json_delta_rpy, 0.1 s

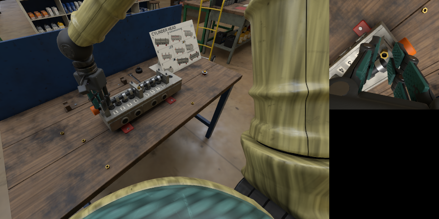R 599 49 177, 1 0 -100, 58 82 1, 24. Base. Camera 124 -31 571, 63 -26 -73, -38 -92 0

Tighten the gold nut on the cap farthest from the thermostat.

{"arm": {"position": {"x": 0.0, "y": 0.2, "z": 0.3}, "rotation": {"roll": -0.1, "pitch": 0.0, "yaw": 11.9}}}
